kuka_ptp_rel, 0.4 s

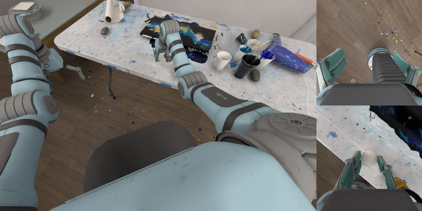R joints 53 4 60 1 -86 3, 624 -254 95, 45 -4 -89, -10 -100 0, 44. L joints 69 0 46 0 -114 0, 552 212 153, 0 0 -100, 0 -100 0, 120. Torso joints 273. Camera 81 -24 585, 45 -18 -88, -37 -93 0

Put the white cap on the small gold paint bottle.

R: PTP_REL {A1 -9.09, A2 9.08, A3 25.95, A4 6.56, A5 -17.26, A6 5.86}
R: GRIP(34.4)
L: PTP_REL {A1 0.11, A2 0.00, A3 -0.31, A4 0.00, A5 0.17, A6 0.00}
